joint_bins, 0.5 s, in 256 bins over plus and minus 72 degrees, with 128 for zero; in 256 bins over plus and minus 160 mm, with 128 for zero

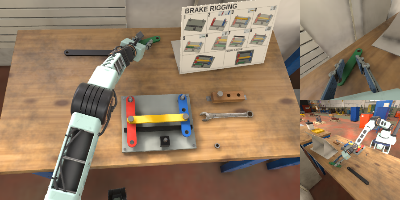R joints 29 67 7 67 -127 17 -51, 775 -407 879, 66 -51 -55, -62 -79 0, 45. Torso joints 364. Base. Camera 76 -222 1812, 38 -14 -91, -23 -97 5

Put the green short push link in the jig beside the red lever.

159 134 165 128 70 112 128 82 128 128 128 128
